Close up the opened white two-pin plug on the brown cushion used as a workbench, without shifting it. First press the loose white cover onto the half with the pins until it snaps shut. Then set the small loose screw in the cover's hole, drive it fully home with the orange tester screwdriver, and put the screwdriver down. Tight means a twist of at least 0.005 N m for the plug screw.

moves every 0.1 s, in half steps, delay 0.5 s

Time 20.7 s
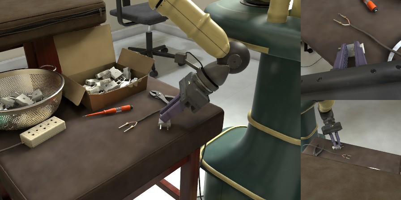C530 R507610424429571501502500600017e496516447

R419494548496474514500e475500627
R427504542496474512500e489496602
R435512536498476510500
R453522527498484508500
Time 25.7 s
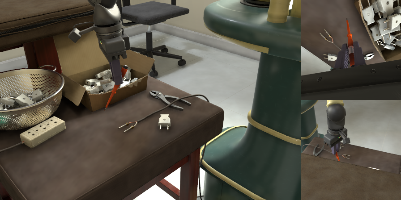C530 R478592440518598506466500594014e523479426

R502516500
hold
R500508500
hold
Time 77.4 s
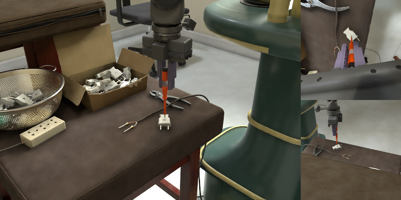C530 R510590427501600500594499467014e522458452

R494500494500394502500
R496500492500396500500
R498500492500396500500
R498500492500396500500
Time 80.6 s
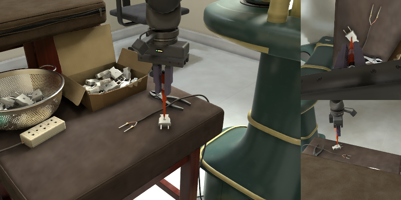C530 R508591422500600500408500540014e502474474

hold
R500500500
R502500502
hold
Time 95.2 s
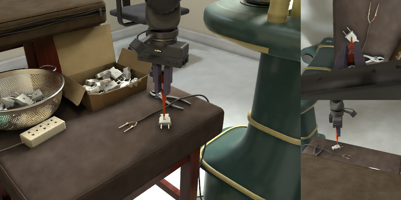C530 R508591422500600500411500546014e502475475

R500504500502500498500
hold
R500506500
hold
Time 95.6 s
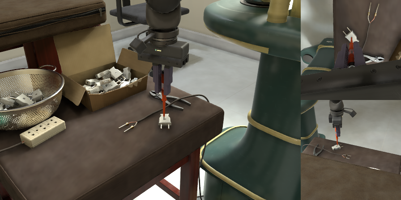C530 R508591422499600499411500546014e502474475

hold
R500500500
R502496502
R502496504
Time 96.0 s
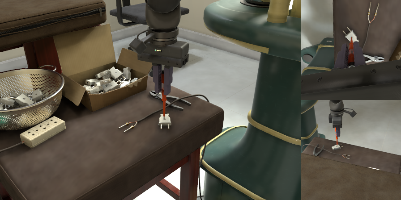C530 R508591422500600500411500546014e502475475

R504500506
R502502506
R500502502
hold
R500500496
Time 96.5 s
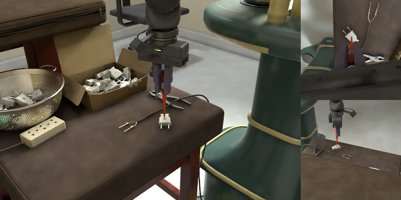C530 R508591422500600500411500546014e502474475

hold
hold
R498500498
hold
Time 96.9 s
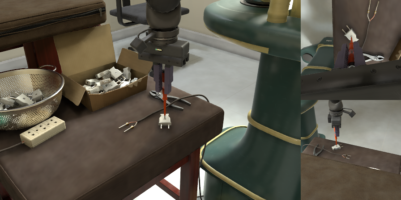C530 R508591423500600500411500546014e502474475

hold
R502500500
R502500502
hold
R500500504
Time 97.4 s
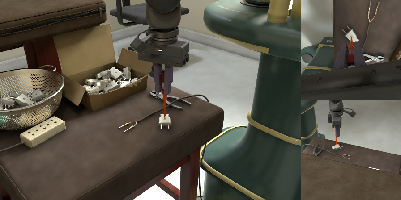C530 R508591422500600500411500546014e502475475

hold
hold
R500500498
hold
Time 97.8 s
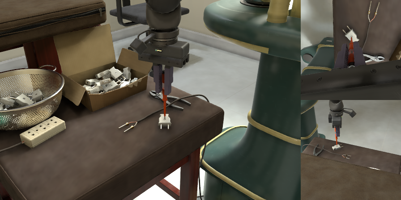C530 R508591422500600500411500546014e502474475

R500500496
hold
R498500498
hold
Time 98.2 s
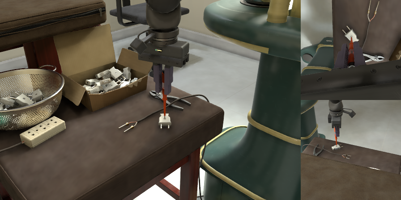C530 R508591423500600500411500546014e502474475

R500502502
hold
R502504502
hold
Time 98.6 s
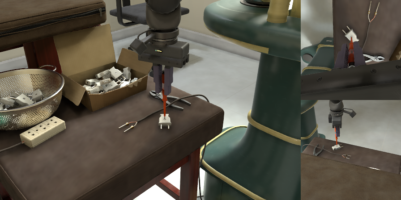C530 R508591422500600500411500546014e502475475

hold
R500506502500516500500
R498510502500536500500
R496510504500564500500
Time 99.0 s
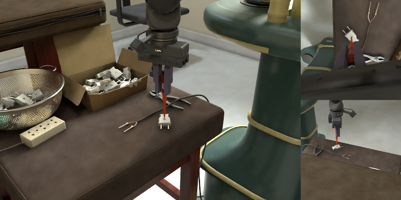C530 R508591422500600500411500546014e502475475

R494510508500588498500e506494490
R494510510498600500500e508490488
R496510510500604500500
R498510510502604500500
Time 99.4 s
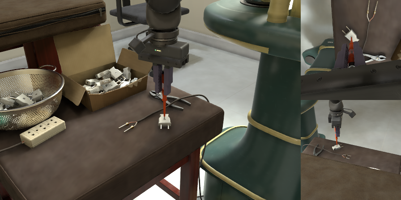C530 R508591422499600500418500557014e502474474

R500510510500604500500
R502510512500604500500
R504508510500604500500
R506508510502604498500
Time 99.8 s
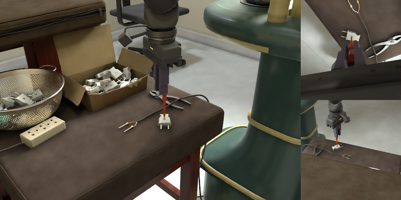C530 R507591424500600499475501597014e505470472

R508508508502604498500
R508508508502602498500
R510508506502602498500
R510508504502604498500
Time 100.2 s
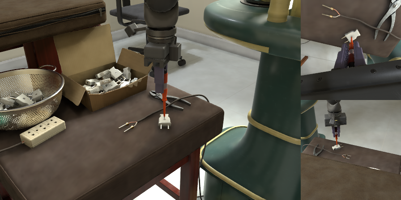C530 R507591426500600499550501586014e509465467

R512508502502604500500
R512508500502604498500
R510508498500604498500
R510508496500604498500
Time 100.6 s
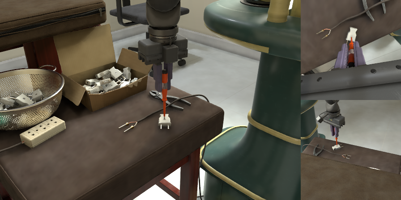C530 R508591427500600499596500527014e515461460

R510508494500604498500
R508508494500604498500
R506508494500602498500
R504508492500602496500
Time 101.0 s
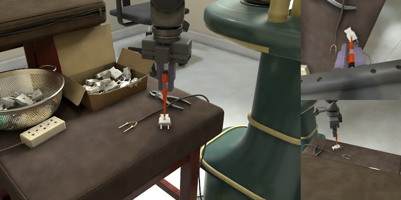C530 R510591427500600499587500451014e522459451

R502508492498604496500
R502508492498604498500
R500508492500604498500
R498508492500604498500
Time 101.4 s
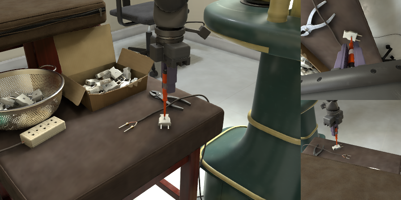C530 R512591425499600500528500404014e527458444

R496508494498604498500
R494508494498602498500
R494508496498602498500
R494508498500604500500
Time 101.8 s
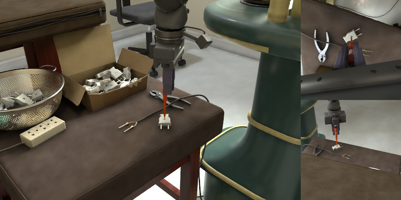C530 R511591423499600500453500412014e531458439

R492508500500604500500e507510480
R492508502498604498500e506510484
R492508502498596500500e510512482
R496508502500560500500
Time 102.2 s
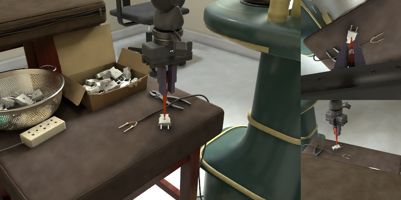C530 R510591422500600500405500470014e534459435

R500508500
R500508500500504500500
hold
hold
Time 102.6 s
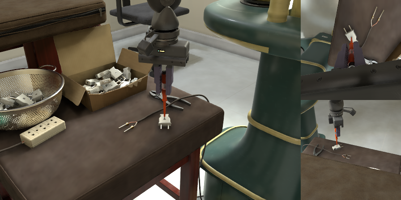C530 R508591422500600499410500544014e537460431

R502504500500496500500
R502500500500494500500
R502494500
R500490500500492500500
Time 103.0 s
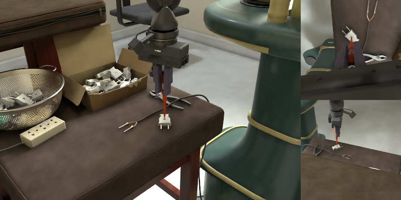C530 R508591422500600500415500552014e538461430

R504492498500458500500
R508496498500424500500
R508498500500408500500
R508498500500406500500
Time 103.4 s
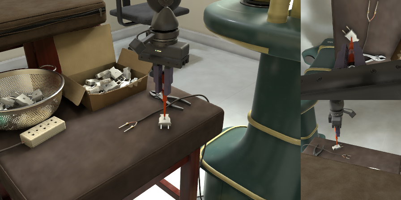C530 R508591422500600500413500550014e538460430

R508500502500406500500
R508500504500408500500
R508500504500408500500
R506500506500406500500
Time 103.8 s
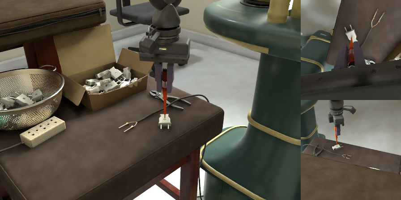C530 R509590422500600500400500504014e537458434

R506500506500406500500
R504500508500406500500
R502500508502406500500
R502500510502406502500
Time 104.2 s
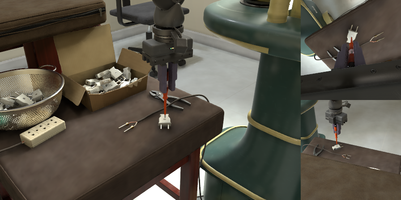C530 R511590423500600500422500437014e533457439

R500500508500408502500
R498500508500408500500
R496500510502406500500
R496500508500412500500
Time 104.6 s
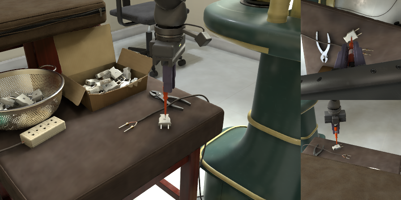C530 R512590424501600500483500401014e530457443

R498504504500446500500
R500508502
R500508498500498500500
R500506500
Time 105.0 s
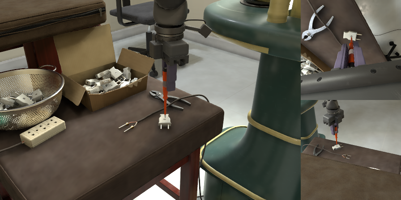C530 R511590426500600500552500415014e526457448

hold
hold
R500502500
R500498500500496500500
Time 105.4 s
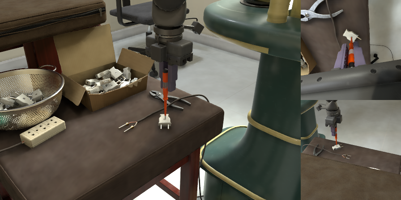C530 R511591427500600500571500430014e524458449

R498498502500472500500
R498500504500452500500
R498500504500464500500
R500500502
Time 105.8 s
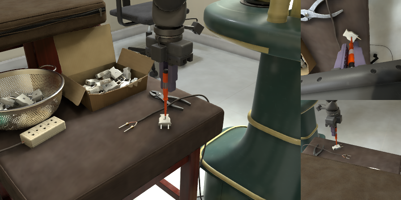C530 R511591427500600500571500430014e524458449

hold
R500502498
R498502498500500500500
R498502496
